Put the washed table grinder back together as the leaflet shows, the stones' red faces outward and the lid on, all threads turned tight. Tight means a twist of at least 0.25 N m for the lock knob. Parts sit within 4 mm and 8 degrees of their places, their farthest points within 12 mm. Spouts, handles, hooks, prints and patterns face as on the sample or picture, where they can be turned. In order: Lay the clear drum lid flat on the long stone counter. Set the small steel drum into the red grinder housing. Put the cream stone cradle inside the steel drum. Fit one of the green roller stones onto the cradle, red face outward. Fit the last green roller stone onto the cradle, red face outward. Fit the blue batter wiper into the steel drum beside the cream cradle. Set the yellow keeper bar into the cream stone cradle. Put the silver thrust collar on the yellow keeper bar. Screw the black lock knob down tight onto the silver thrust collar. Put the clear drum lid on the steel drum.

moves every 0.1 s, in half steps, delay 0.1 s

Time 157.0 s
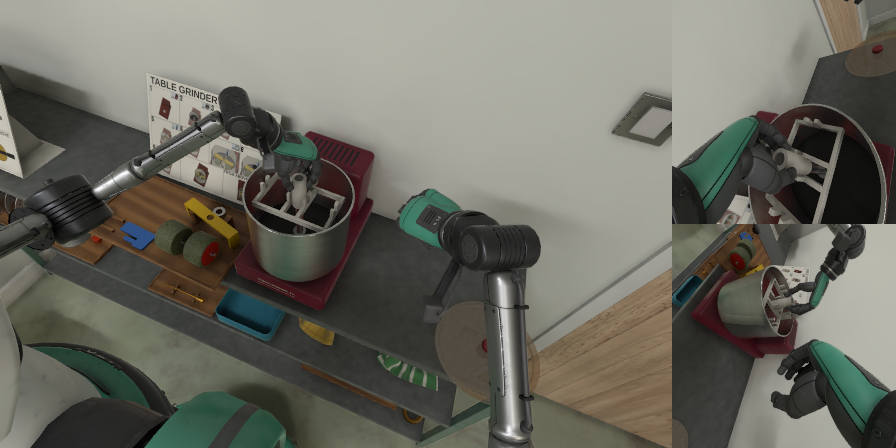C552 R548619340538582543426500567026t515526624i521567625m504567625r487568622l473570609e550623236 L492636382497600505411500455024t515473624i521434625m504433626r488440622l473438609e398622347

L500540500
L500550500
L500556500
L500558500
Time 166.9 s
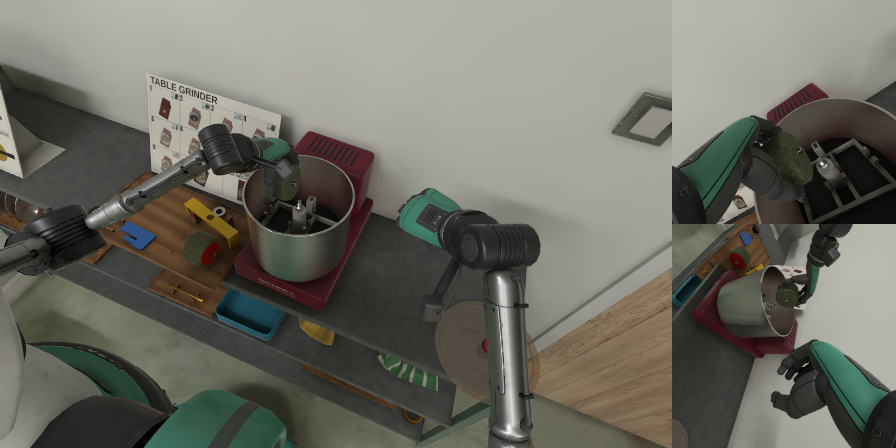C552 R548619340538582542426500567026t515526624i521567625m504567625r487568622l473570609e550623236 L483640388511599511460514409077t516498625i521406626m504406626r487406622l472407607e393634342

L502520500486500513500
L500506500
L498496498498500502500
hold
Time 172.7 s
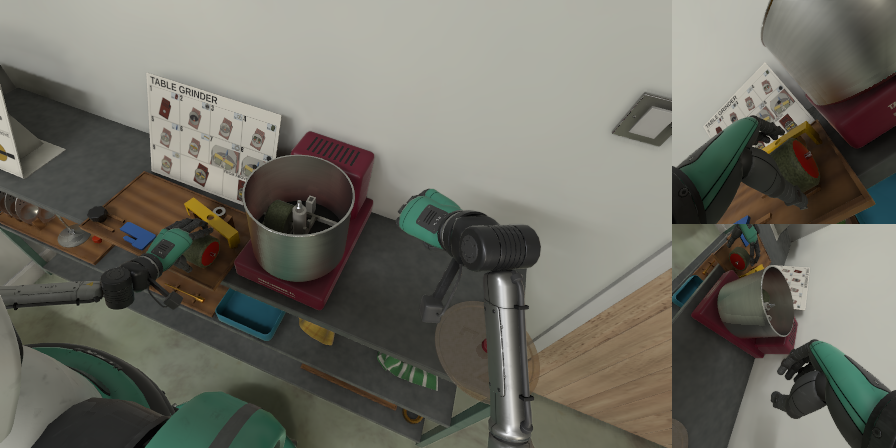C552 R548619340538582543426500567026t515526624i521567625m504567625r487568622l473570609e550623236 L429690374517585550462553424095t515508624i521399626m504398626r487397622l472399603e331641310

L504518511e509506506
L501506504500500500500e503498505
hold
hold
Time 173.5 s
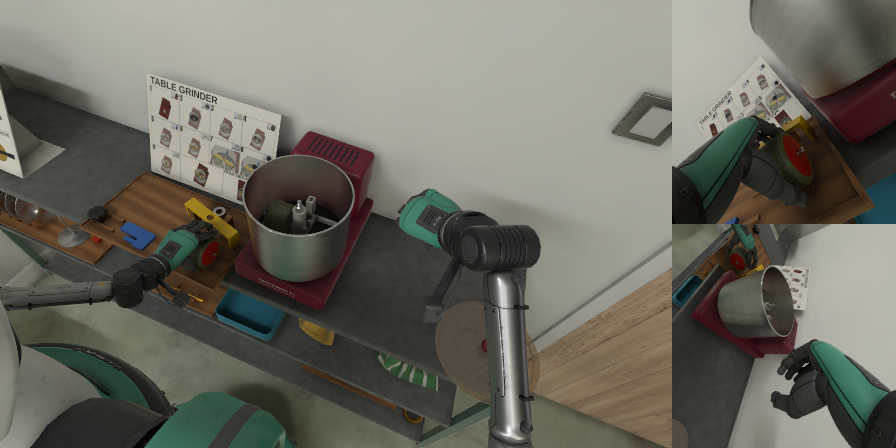C552 R548619340538582543426500567026t515526624i521567625m504567625r487568622l473570609e550623236 L430695377517585550463553424087t515504625i521402627m504401626r487400622l472407608e334643310

L500498500t500493501i500496499m500499500r500499500l500494498
Lt500475501i500504502m500502500
Lt501458497i499517503m500508499
Lt501455494i499521502m500512499r501506500
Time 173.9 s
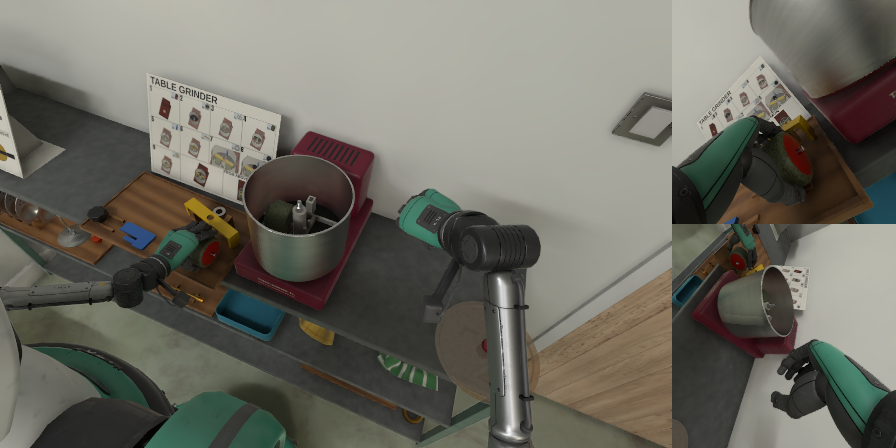C552 R548619340538582543426500567026t515526624i521567625m504567625r487568622l473570609e550623236 L430695377517585550462553424081t516500625i521402627m504405626r487405622l472406608e334643310

L500494502t501455493i499522502m500515499r500506500l500499500
L500478502r500506500
L500456502r500506500
L507422503t500454492
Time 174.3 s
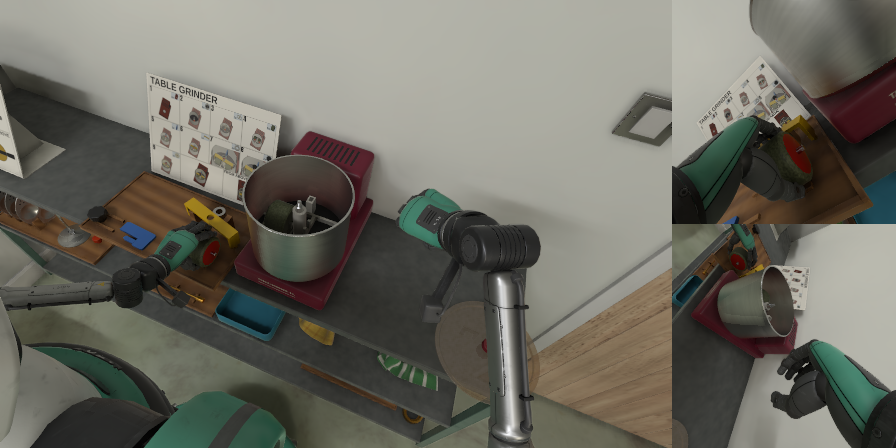C552 R548619340538582542426500567026t515526624i521567625m504567625r487568622l473570609e550623236 L430694377517585550462552424078t516498625i520405627m504406626r487406622l472405607e334643310

L512392500
L521380502500500498500e499476533
L527382505498500498500e510482539
L532386508498500498500e523492540
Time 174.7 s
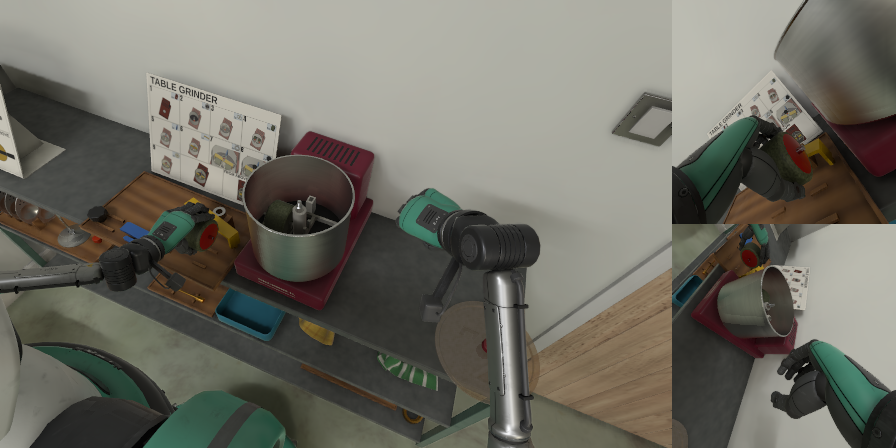C552 R548619340538582543426500567026t515526624i521567625m504567625r487568622l473570609e550623236 L433675378518585550463553423078t517498625i520405627m504406626r487406621l472405607e332639315

L534386507e531496541
L534388507498500498500e540498545
L534386507e549498549
L538388506498500498500t499454492i501519502m501514499l500501500e560498551
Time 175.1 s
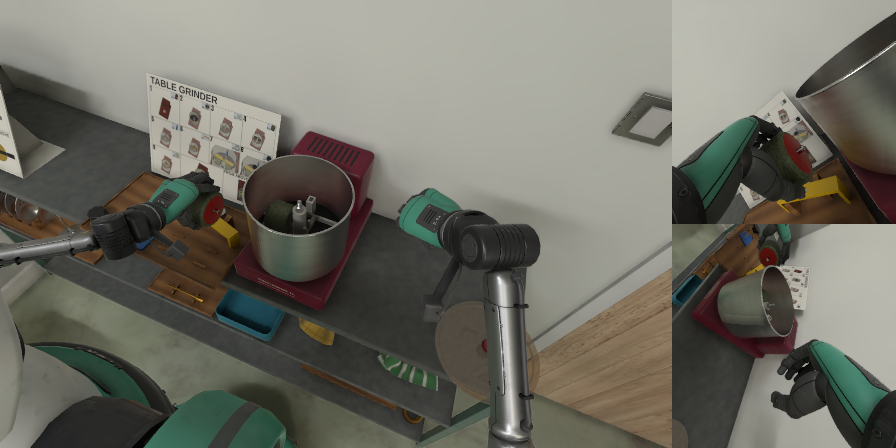C552 R548619340538582542426500567026t515526624i521567625m504567625r487568622l473570609e550623236 L440653380518586548464551422078t516498625i520405627m504406626r487406621l472405607e338638324

L544392507497500496500e573496554
L561404508497500496500e589496557
L577420508497500495500e605496554
L595442507496500493500e613494544
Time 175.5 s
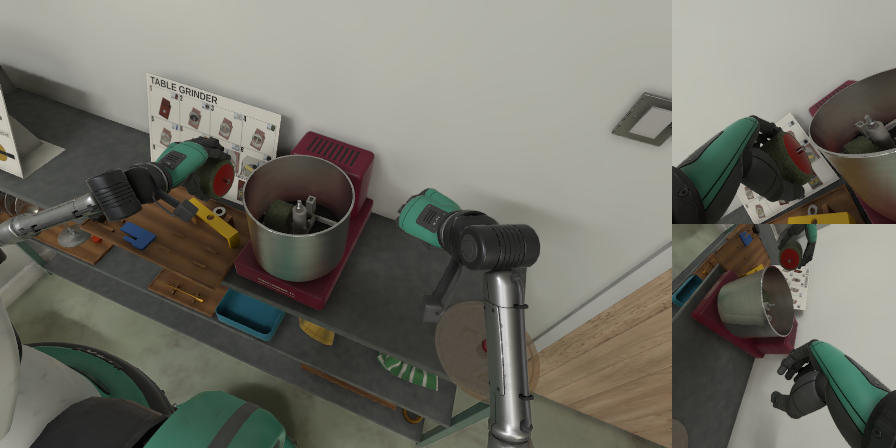C552 R548619340538582542426500567026t515526624i521567625m504567625r487568622l473570609e550623236 L450631382519587546465550421078t515498625i521405627m504406626r487406621l472406607e354637335

L605462505494500493500e613492532
L611478504494502493500e608492520
L611488502492502493500e602490511
L611494493491502494500e601484504
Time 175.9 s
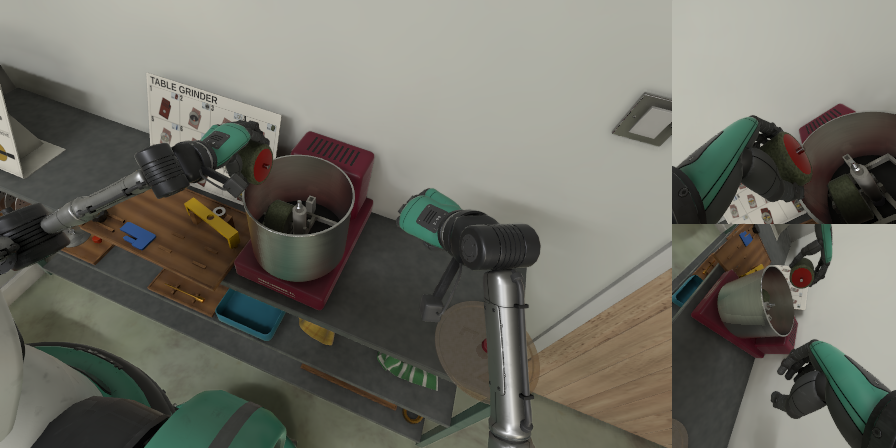C552 R548619340538582542426500567026t515526624i521567625m504567625r487568622l473570609e550623236 L472623384524588542467548419078t515498625i521405627m504406626r487406621l472406607e378635342

L609492485487502499500e604476499
L605500476480502504500e605468493
L596512470474502512500e601464487
L568536476473502520500e575464488
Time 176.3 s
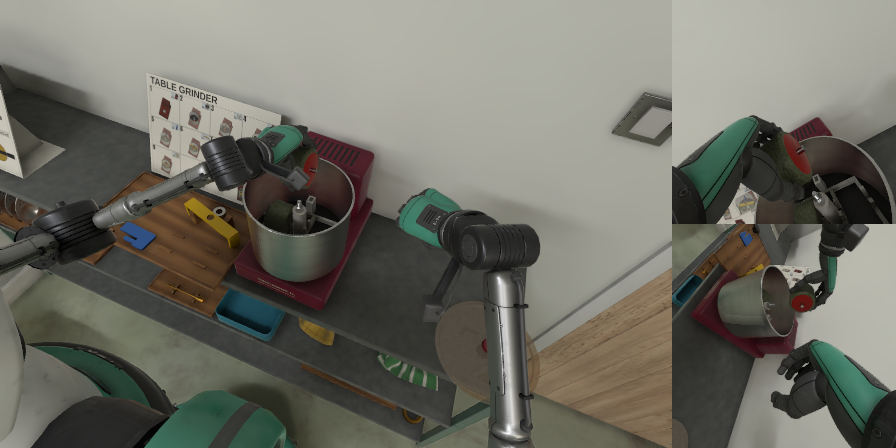C552 R548619340538582542426500567026t515526624i521567625m504567625r487568622l473570609e551623236 L495623381524592531466538414078t515498625i521405627m504406626r487406621l472406607e400631342

L538562488475500526500e545464499
L514578499475500528500e522462508
L505578503477500527500e516464507
L499560504484500522500e512468508
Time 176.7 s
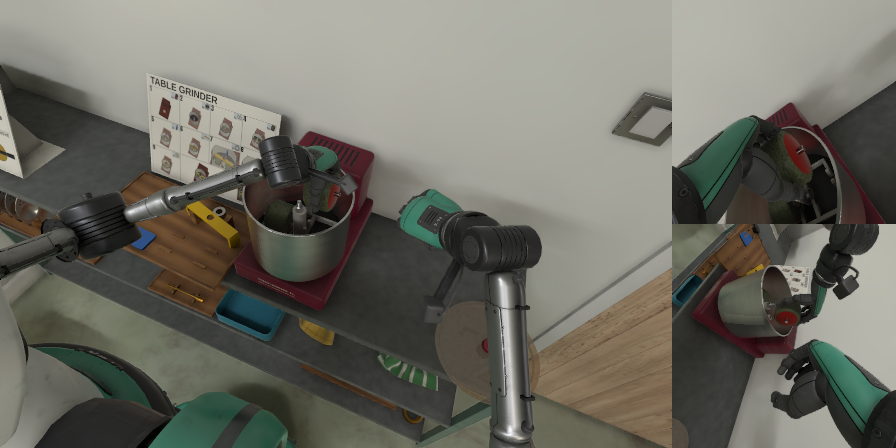C552 R548619340538582542426500567026t515526624i521567625m504567625r487568622l473570609e551623236 L505636377507599512460514409078t515498625i521405627m504406626r487406621l472406607e412623341

L498538502491500514500e508476507
L500516500495500507500e503486504
Le502492502
hold
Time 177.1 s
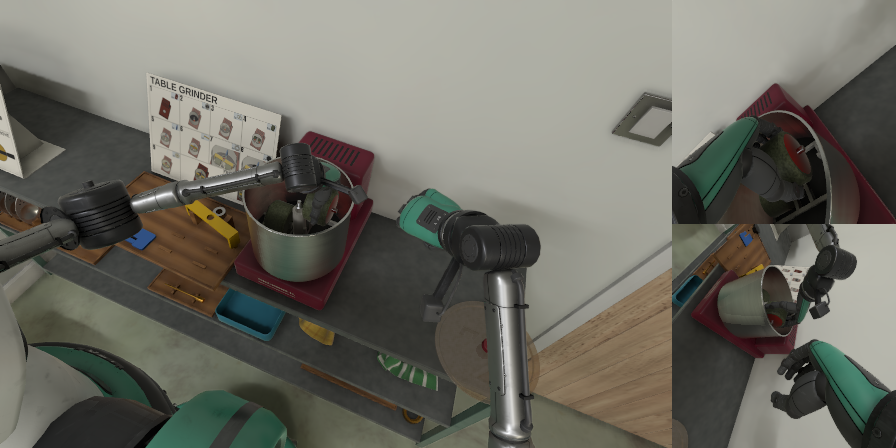C552 R548619340538582542426500567026t515526624i521567625m504567625r487568622l473570609e551623236 L505647378495600504460501409078t515498625i521404627m504405626r487405621l472406607e414618342

L498492498
hold
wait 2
L497492496
hold
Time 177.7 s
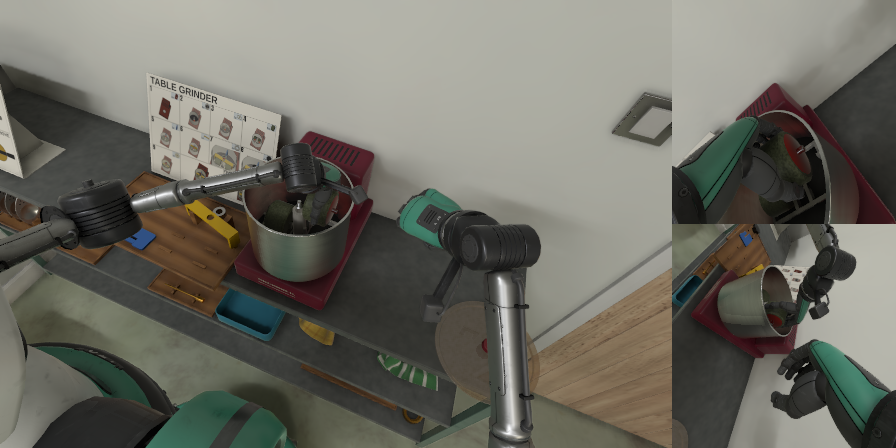C552 R548619340538582542426500567026t515526624i521567625m504567625r487568622l473570609e551623236 L505647378495600504460501409078t515498625i521404627m504405626r487405621l472406607e414618342

hold
Lt501455493i499519502r500507501
hold
L502508500500498498500e498496500
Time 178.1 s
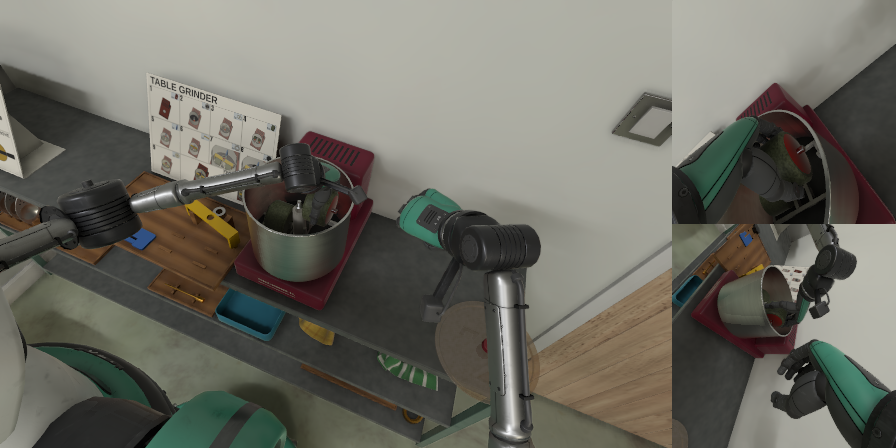C552 R548619340538582542426500567026t515526624i521567625m504567625r487568622l473570609e551623236 L505646377495600504460501409078t515498625i521404627m504405626r487405622l472406607e414618342

L504532499497494496500e496494503
L504552499495494497500e493492506
L498558500e489504504
L496556503e492514500
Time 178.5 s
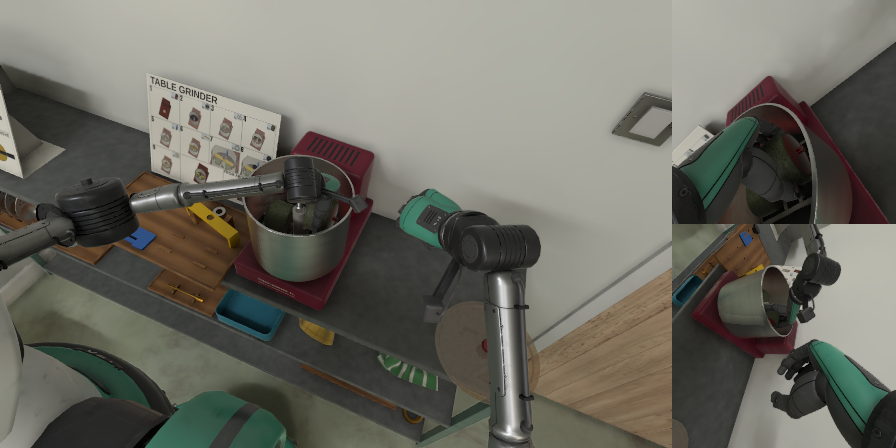C552 R548619340538582542426500567026t515526624i521567625m504567625r487568622l473570609e550623236 L506655377497600501462500407078t515498625i521404627m504405626r487406622l472406607e413617343

L496556501e497520495
L498546498e498518492
L498530498e499512494
L500518498e501508496
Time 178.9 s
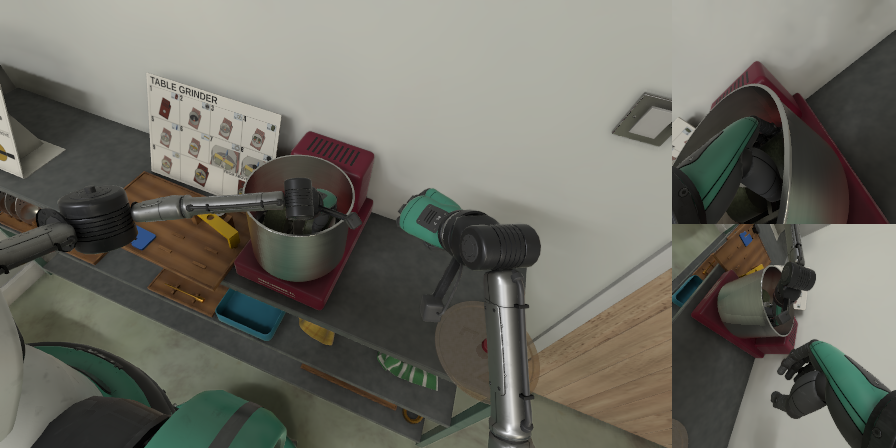C552 R548619340538582542426500567026t515526624i521567625m504567625r487568622l473570609e550623236 L505667378497600501462500407078t515498625i521404627m504405626r487406622l472406607e412621342

L500516498e502508498
L497510496502502500500e498506500
L497500495502508500500e491504504
L497494495500510500500e491500504
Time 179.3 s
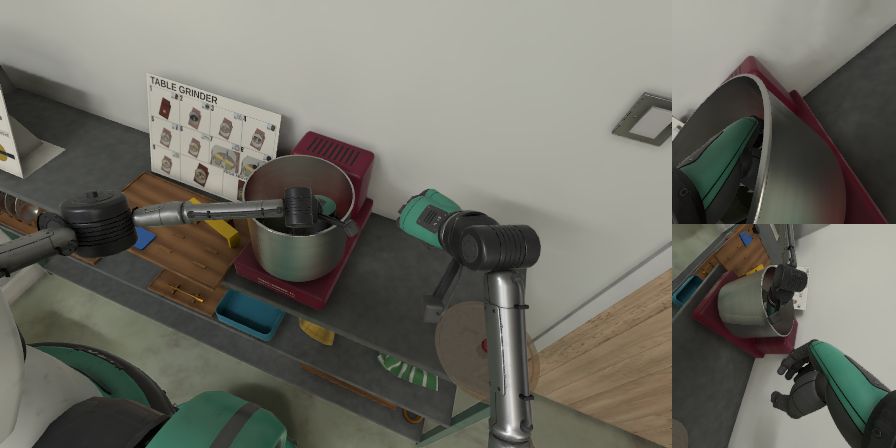C552 R548619340538582542426500567026t515526624i521567625m504567625r487568622l473570609e550623236 L505671377497600502461500408078t515498625i521404627m504405626r487406622l472406607e412623341

Le495498503
hold
hold
L500496498t500477499i500509501m500508499r500503500
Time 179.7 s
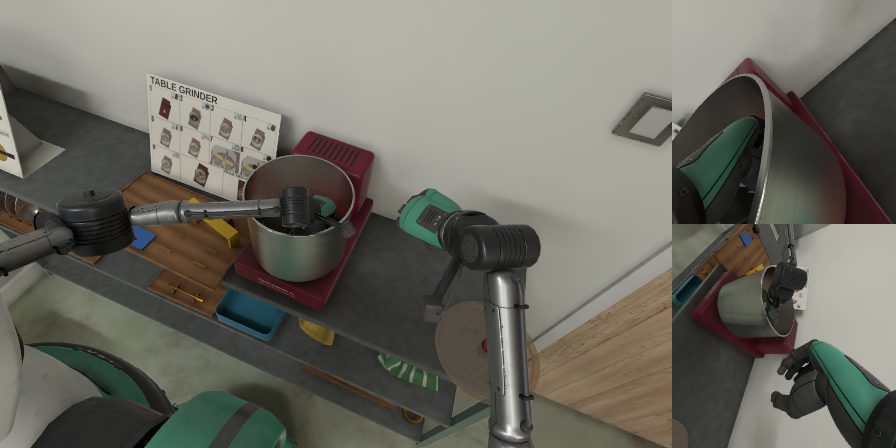C552 R548619340538582542426500567026t515526624i521567625m504567625r487568622l473570609e550623236 L505671377497600501458500409078t515498625i521404627m504405626r487406622l472406607e410623342

Lt501500500i500501500m500500501r500500501
L498494498t500501500i500499500m500499500r500499500l500499500
L498490498t500501500i500498500m500499500r500498500l500498500
L498480498t499501501i500498500m500498500r500497500l500498499
L500464500t499502501m500497500r500497500l500498499
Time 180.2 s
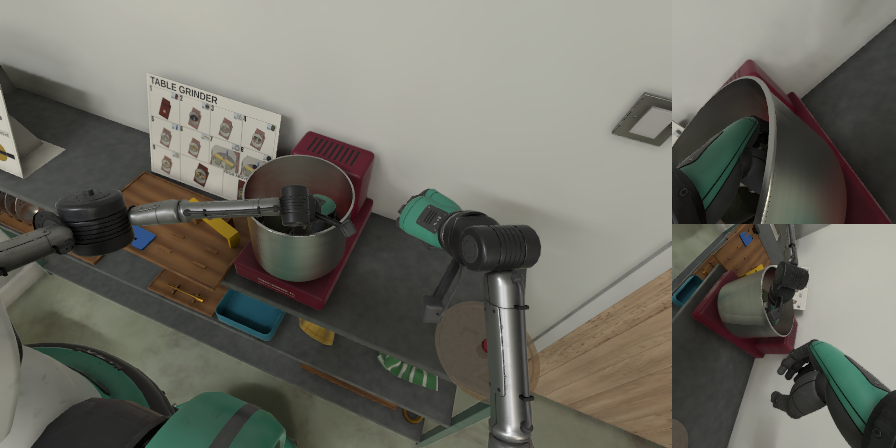C552 R548619340538582543426500567026t515526624i521567625m504567625r487568622l473570609e550623236 L505670377497600501458500409083t516500625i521401626m504403626r487404622l472404607e410623342

L500434500t500507499i500496499m500493500r500493500l500495497
L500406498t500507498i500494498m500495499l500493497
L498392498l500493497
L500396498t500504499i500498499l499494497e509450512
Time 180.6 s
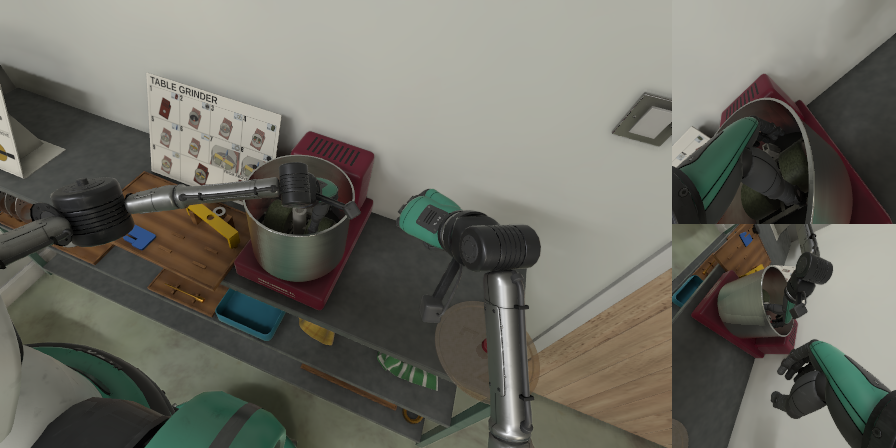C552 R548619340538582542426500567026t515526624i521567625m504567625r487568622l473570609e550623236 L505654377497600502458500409094t515507624i521399626m504397625r487397622l473402605e411618344

L500420500m500499500
L500446500
L498474500
L498490500
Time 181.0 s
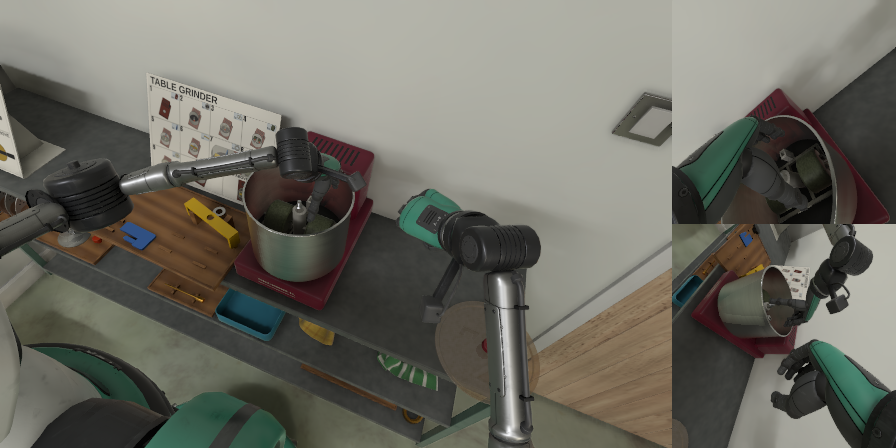C552 R548619340538582543426500567026t515526624i521567625m504567625r487568622l473570609e550623236 L505639377497600501458500409096t515510624i520401626m504396625r487396622l472397603e412610346

hold
L500500500
hold
Li501495499r501501500l500501500
Lt500501500i502494498m501499500r500520499l501509504
Lt500502499i503494498m502498500r501548486l503536505
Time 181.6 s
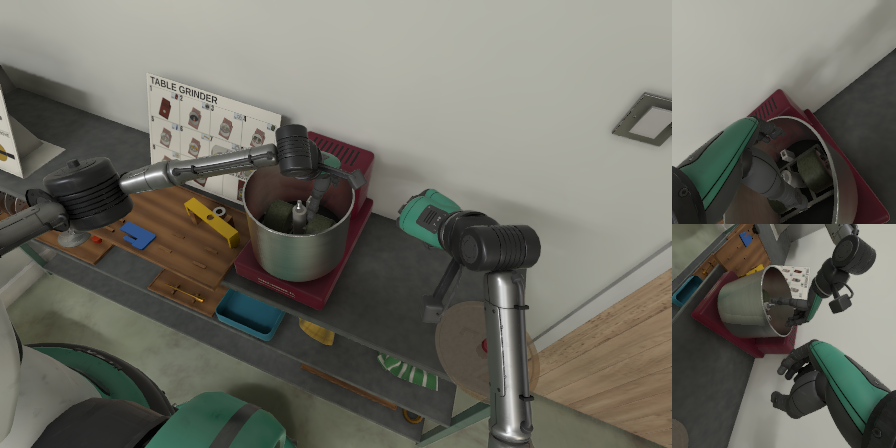C552 R548619340538582543426500567026t515526624i521567625m504567625r487568622l473570609e550623236 L505639377497600501458500409096t515510624i521399626m504396625r487397622l472398604e412610346

Lm502498500r502559457l507559485
Lt500501500m502498500r503539449l506551460
Lm501499500r502514461l504525456
Ll501504474
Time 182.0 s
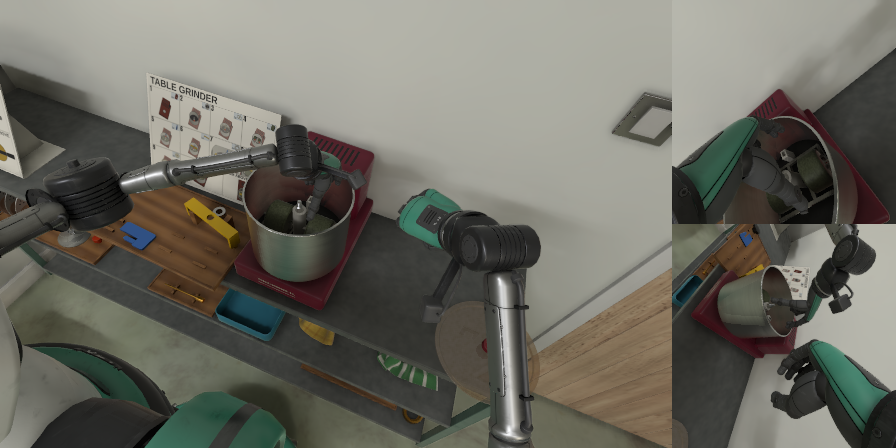C552 R548619340538582543426500567026t515526624i521567625m504567625r487568622l473570609e550623236 L505639377497600501458500409096t515512623i524395624m506394625r490460575l479461579e412610346

Lr500500495l500499489
L500498500t500497501i500506501m500503500l500499495
L498494500503500495500t500491501i500512501m500508500
L498486498508500490500t500486501i500515501m500512500
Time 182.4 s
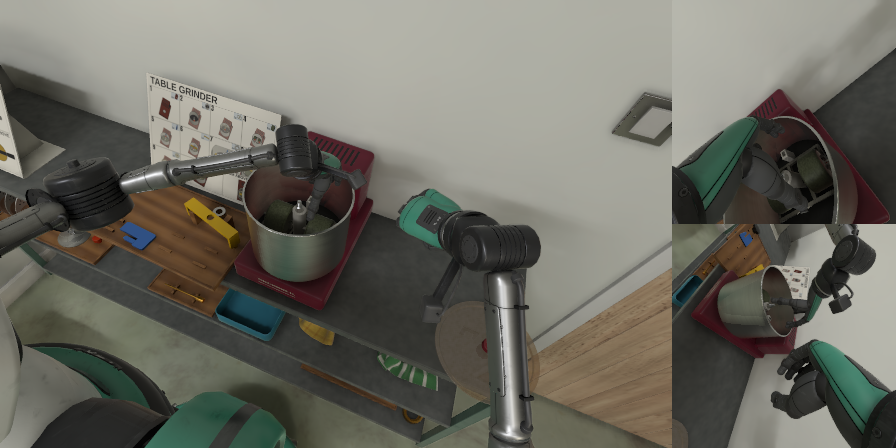C552 R548619340538582543426500567026t515526624i521567625m504567625r487568622l473570609e550623236 L505639377498600502458500409096t515510624i523399625m506396625r490460566l479461560e412610346

L496478499514500481500t500487500i500512500m500512500
L491472498521500475500t500489500i500505500m500512500
L474470503525500472500t500495500i500504500m500510500
L453472508523500473500t500495500i500504500m500505500
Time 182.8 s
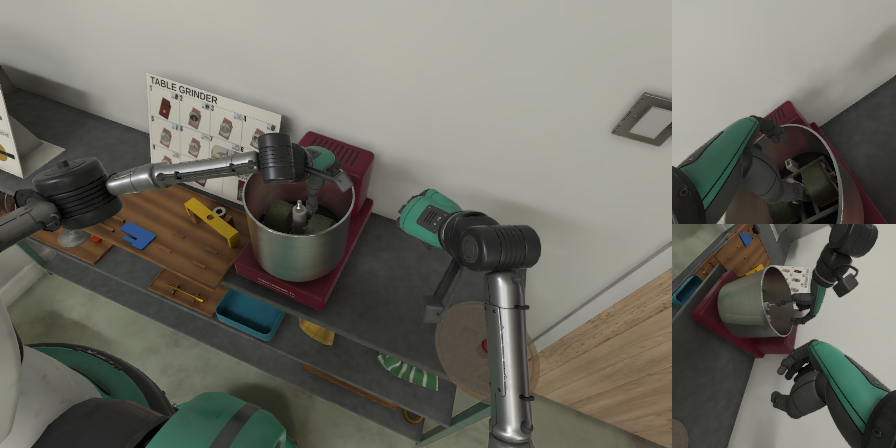C552 R548619340538582543426500567026t515526624i521567625m504567625r487568622l473570609e550623236 L504634377512598514459518410067t515494624i523412625m506411625r490460566l479461560e406612348

L424482518519500482500t500496500i500501500m500501500e404516520
L403492526515500493500t501486499i500505500m500504499r500500498l500500498e395510516
L394498532510500500500t500498500i500502500m500502500r500500499l501500500e393506508
L392500533509500502500t500490499i500507499m500507499r500500498l500500499e395502497
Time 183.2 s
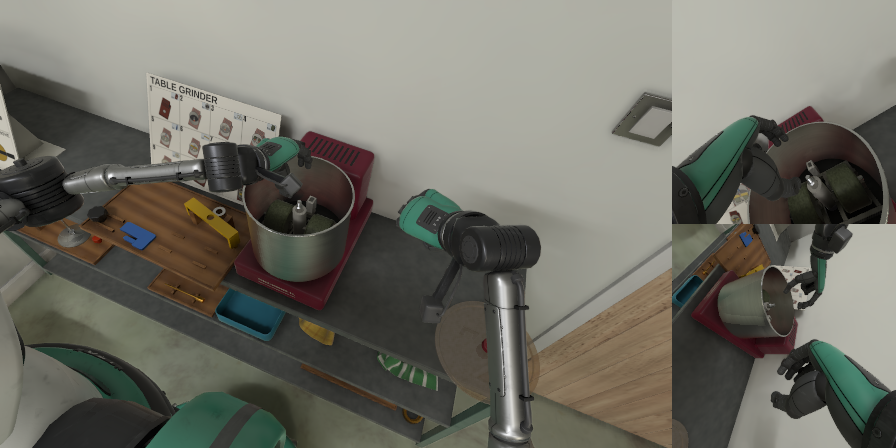C552 R548619340538582543426500567026t515526624i521567625m504567625r487568622l473570609e551623236 L485630383523593528462535414052t515484624i523417625m506417625r490460565l479461559e381616352

L392504533507500505500t500506500i500499500m500499500r500500501l500500501e394500491
L394502532507500505500e397496485
L394508530507498505500m500497501e397494476
L396514530507498503500t500503500e397490468
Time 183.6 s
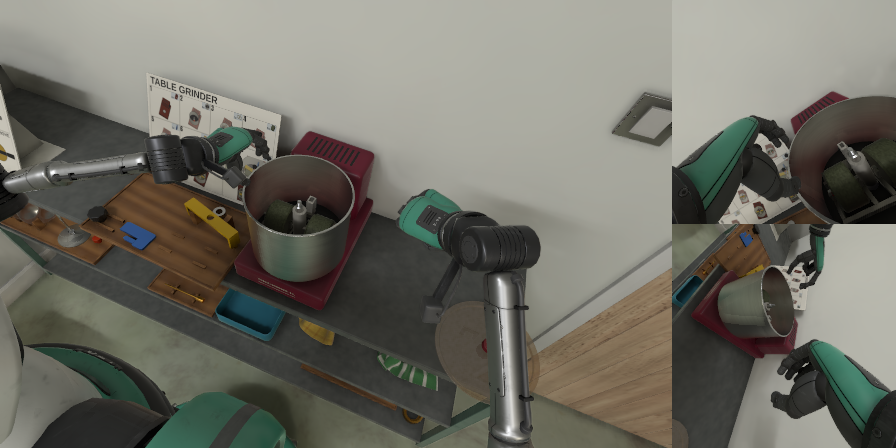C552 R548619340538582543426500567026t515526624i521567625m504567625r487568622l473570609e550623236 L465631389521592533461538416057t515488624i523417625m506417625r490460566l478461560e364616350

L397528527507500505500
L401542523505500505500
L406552520505498505500
L411564516503498505500
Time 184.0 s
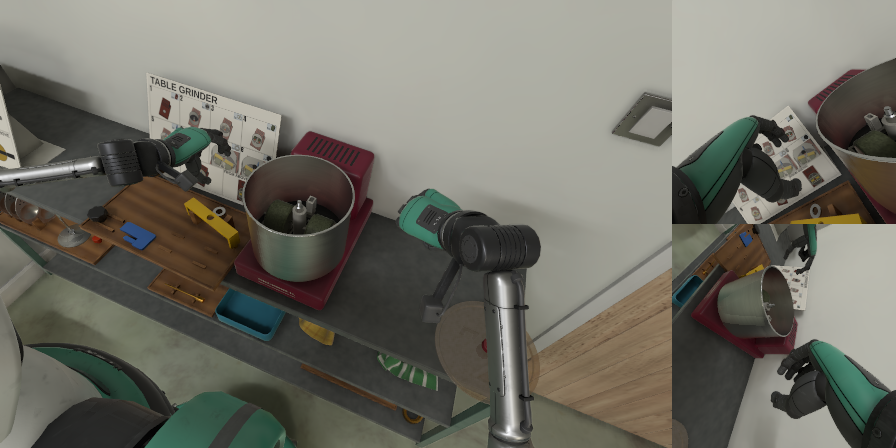C552 R548619340538582543426500567026t515526624i521567625m504567625r487568622l473570609e550623236 L443638394518591537461541418058t515490624i523416625m506416626r490460566l478461560e343615341

L417570511499500506500
L418572509497500507500
L418572507493500508500
L417574505489500508500
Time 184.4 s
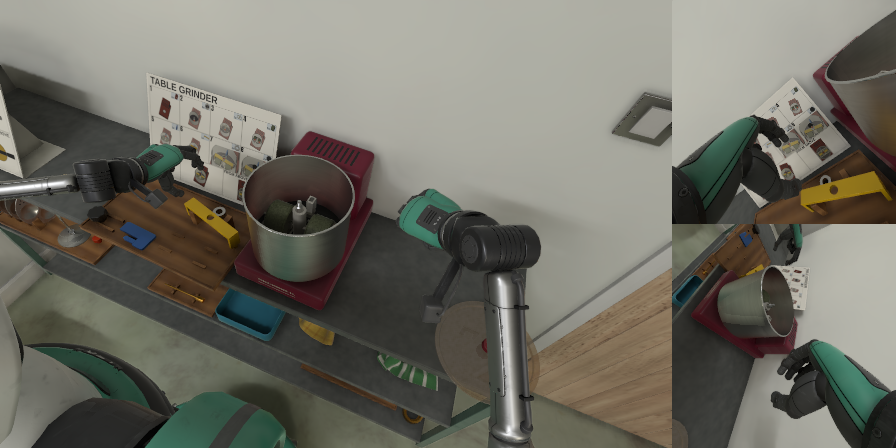C552 R548619340538582543426500567026t515526624i521567625m504567625r487568622l473570609e550623236 L425653397514592537459539418059t515490624i523416625m506416626r490460566l478461560e328612331

L418574501483500508500
L418572499481500508500
L418570499479500508500
L418572497479500508500
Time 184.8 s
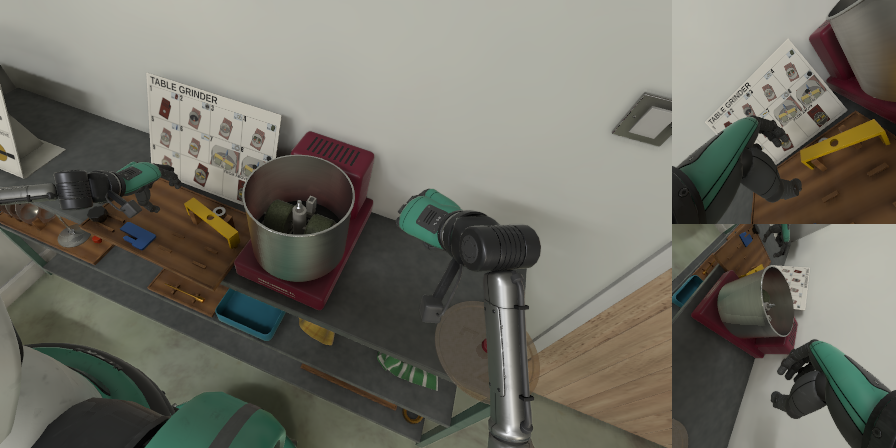C552 R548619340538582543426500567026t515526624i521567625m504567625r487568622l473570609e550623236 L407669396508596525457527414059t515490624i523416625m506416626r490460566l478461560e321607323

L418572497479500506500
L418572497479500506500
L420570496479502508500
L428566497481502508500
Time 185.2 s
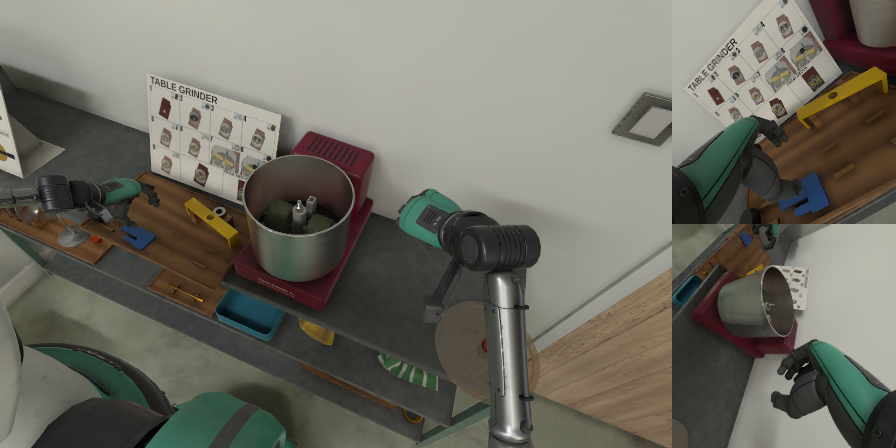C552 R548619340538582543426500567026t515526624i521567625m504567625r487568622l473570609e550623236 L389684395503599510456511411059t515490624i523416625m506416626r490460566l478461560e317604318

L449554498487500505500
L473540499
L492522500
hold
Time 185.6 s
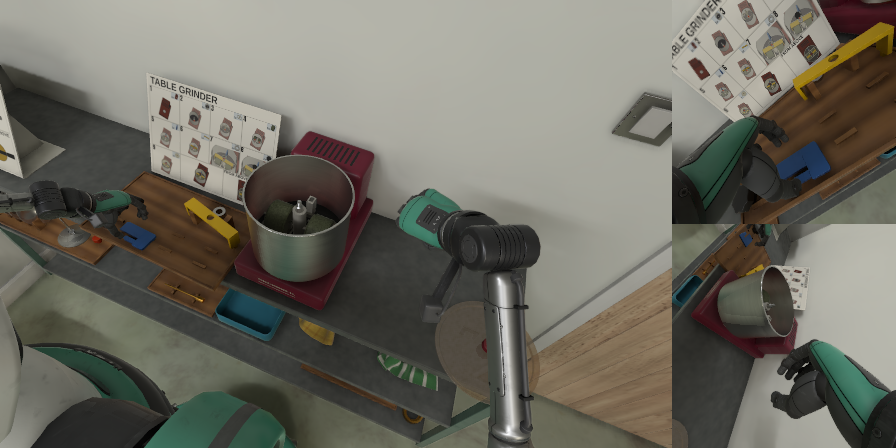C552 R548619340538582543426500567026t515526624i521567625m504567625r487568622l473570609e550623236 L379695394501600502455502411059t515490624i523416625m506416626r490460566l478461560e317605318

L500498500
L500498500498500500500
hold
hold
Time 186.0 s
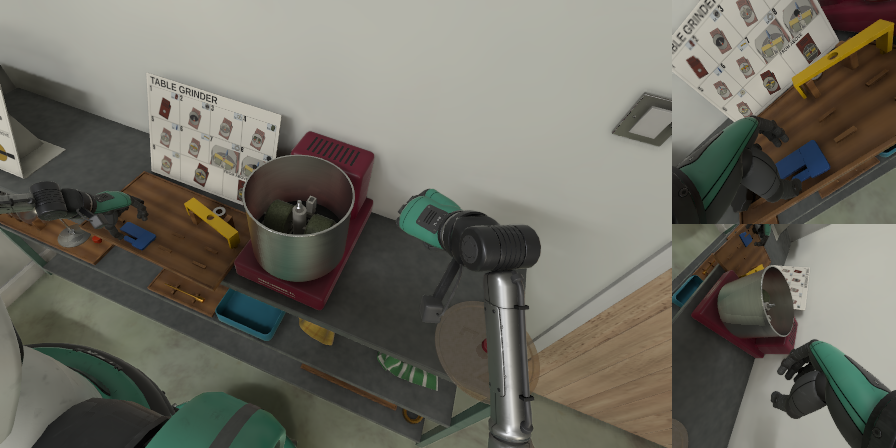C552 R548619340538582543426500567026t515526624i521567625m504567625r487568622l473570609e551623236 L379695394500600501455501411059t515490624i523416625m506416626r490460566l478461560e317605318

L501518504
L503534505498500500500
L503536504
L500524502e508508511
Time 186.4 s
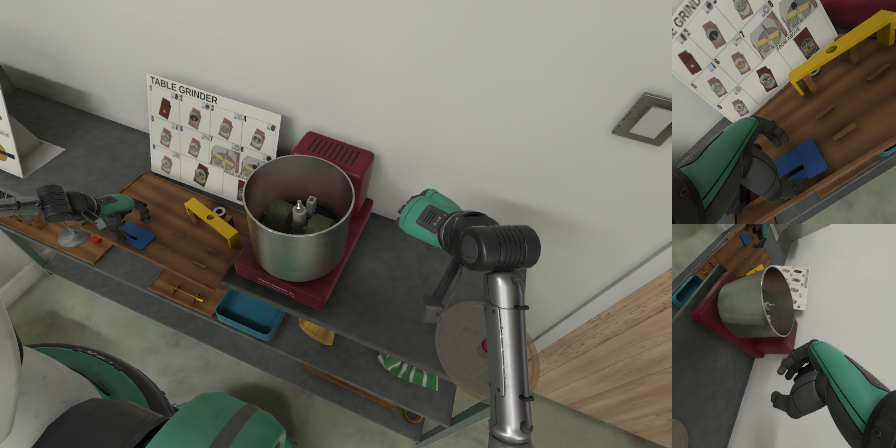C552 R548619340538582543426500567026t515526624i521567625m504567625r487568622l473570609e551623236 L380700395500600500455500411059t515490624i523416625m506416626r490460566l478461560e318607320

L500514502
L503508505
L503510505
L501510504
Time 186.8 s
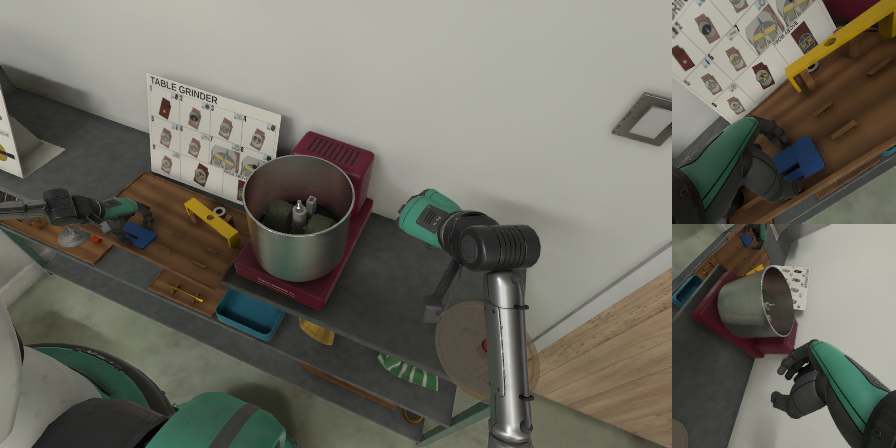C552 R548619340538582543426500567026t515526624i521567625m504567625r487568622l473570609e551623236 L380703396500600500455500411059t515490624i523416625m506416626r490460566l478461560e320609321

L500506502
Lm500499500
hold
Lm500498500
Lt500499501
Rt500496501i500506501m500502501r501499500
Rt500485502i501518502m500512502r501487493l501494499 Lt499498501
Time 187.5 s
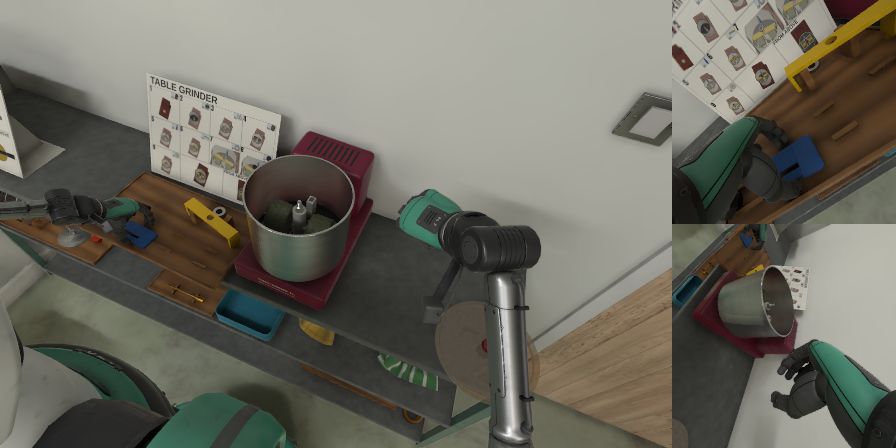C552 R548619340538582543426500567026t515526624i521567625m504567625r487568622l473570609e551623236 L380703396500600500455500411060t515491624i523416625m506416625r490460566l478461560e321610322

Rt500472501i502529501m501526502r502474476l504480489
Rt500468498i502528499m502532500r502473455l507468468 Lm500501500
Rt500476496i501519497m502526498r502487456l505476459 Lt500498500
Rt500488497i501510497r500499475l501491465
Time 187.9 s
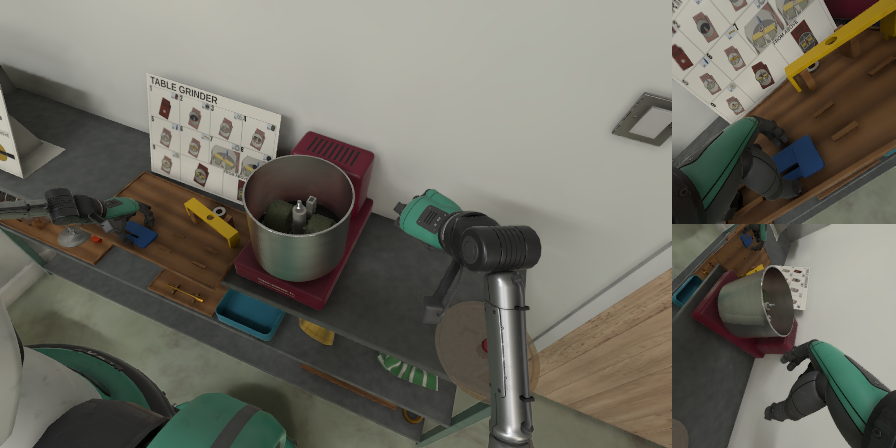C552 R548619340538582543426500567079t515500626i523596627m505592627r489542595l477547596e551623236 L380703396500600500455500411060t515491625i523416625m506416625r490460566l478461560e321610322

Rr500501492l500501483 Lt500498499
Rr500500498
Rr500500498l500501497
Rr500500498l500500498
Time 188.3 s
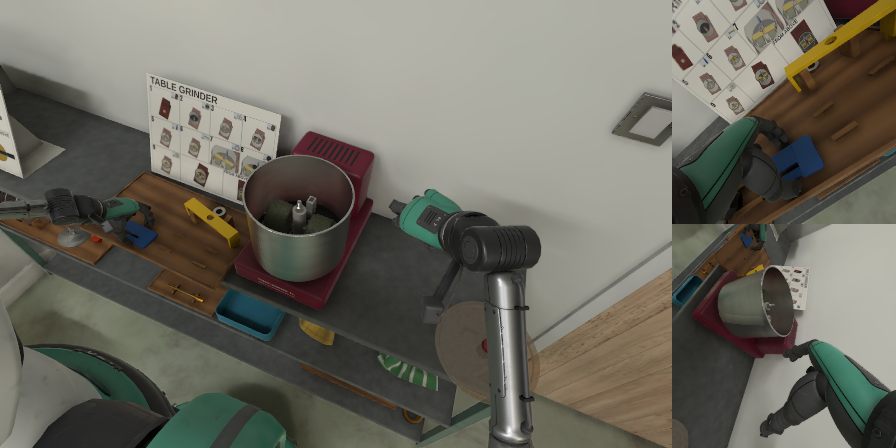C552 R548619340538582543426500567096t515488623i524604625m506606625r490540570l479539562e551623236 L380703396500600500455500411059t515491624i523416625m506416625r490460566l478461560e321610322

Rr500500498
Rr500500498 Lt500497500
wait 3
Lm500499501
hold
Lt500496501
hold
hold
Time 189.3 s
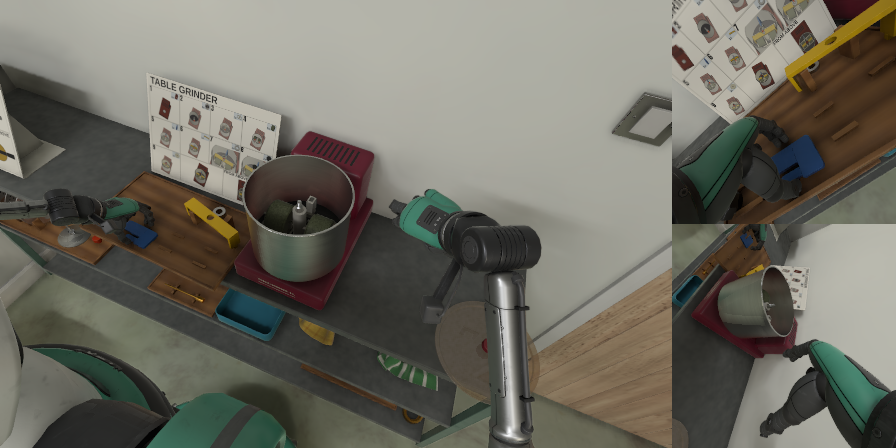C552 R548619339538582543426500567096t515488623i524604625m506606625r490540566l479539559e551623236 L380703396500600501455501411059t515490624i523416625m506416626r490460566l478461560e321610322

Lt500497500
hold
hold
Lm500499500
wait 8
Lt500498499m499499500
hold
hold
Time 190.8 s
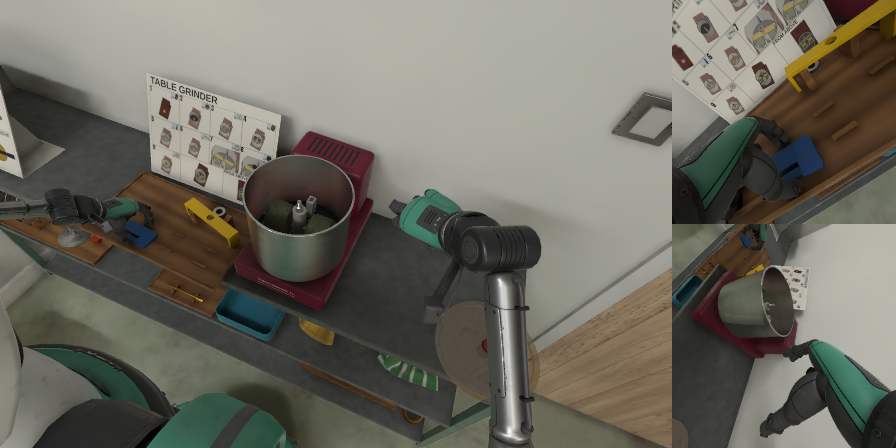C552 R548619339538582543426500567096t515488623i524604625m506606625r490540566l479539559e551623236 L380703396500600500455500411059t515490624i523416625m506416625r490460566l478461560e320610322

hold
Lm500499500
hold
Lt500498501
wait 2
Lm500501500
